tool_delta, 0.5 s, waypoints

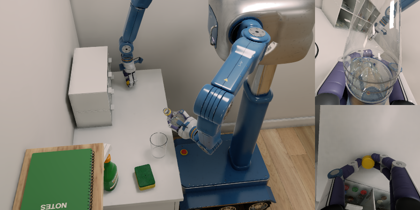R -151 1104 1261, 0 100 0, 54 0 -84, 20, tips 0 -20 145, 12 17 146, -12 19 146. L 57 1007 924, -59 23 78, 58 -56 60, 0, tips 0 6 142, 12 2 142, -12 1 142. Camera 1124, 0 71 70, 100 0 0

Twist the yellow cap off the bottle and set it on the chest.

R500499502500500500485t500526488i500482492m500477490 L500484484509502483500t500473482i500517490m500518490
